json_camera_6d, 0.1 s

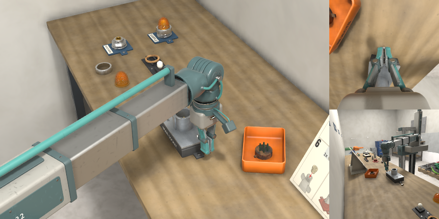R 113 98 1448, 7 81 58, -80 39 -45, 2. Base. Camera 971, -7 -82 -57
{"arm": {"position": [0.113, 0.098, 1.448], "rotation": [0.591, 0.432, -0.682, -0.804, 0.390, -0.449], "gripper": 0.002}, "base": [0.000, 0.000, 0.000]}

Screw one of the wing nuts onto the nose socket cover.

{"arm": {"position": [0.095, 0.053, 1.460], "rotation": [0.590, 0.432, -0.682, -0.804, 0.389, -0.449], "gripper": 0.000}, "base": [0.000, 0.000, 0.000]}
